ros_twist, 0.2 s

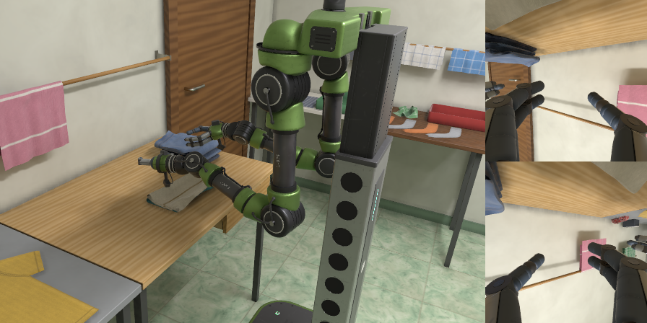R 597 -118 991, 83 49 -26, -52 85 -8, 66, tips 0 -42 146, 12 41 147, -12 41 147. L 598 120 983, 84 -48 -25, 52 85 9, 66, tips 0 42 146, 12 -41 147, -12 -41 146. Base. Camera -331 1253 1631, 41 -82 -41, -88 -46 5

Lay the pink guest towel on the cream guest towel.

right_twist: {linear: {x: 0.059, y: -0.001, z: 0.051}, angular: {x: 0.64, y: -0.16, z: -0.07}}
right_gripper: {position: 0.066}
right_thumb: {thumb_x: 0.000, thumb_y: 0.000, thumb_z: 0.000}
right_index: {index_x: 0.000, index_y: 0.000, index_z: 0.000}
right_middle: {middle_x: 0.000, middle_y: 0.000, middle_z: 0.000}
left_twist: {linear: {x: 0.059, y: 0.001, z: 0.047}, angular: {x: -0.64, y: -0.21, z: 0.08}}
left_gripper: {position: 0.066}
left_thumb: {thumb_x: 0.000, thumb_y: 0.000, thumb_z: 0.000}
left_index: {index_x: 0.000, index_y: 0.000, index_z: 0.000}
left_middle: {middle_x: 0.000, middle_y: 0.000, middle_z: 0.000}
cmd_vel: {linear: {x: 0.000, y: 0.000}, angular: {z: 0.00}}
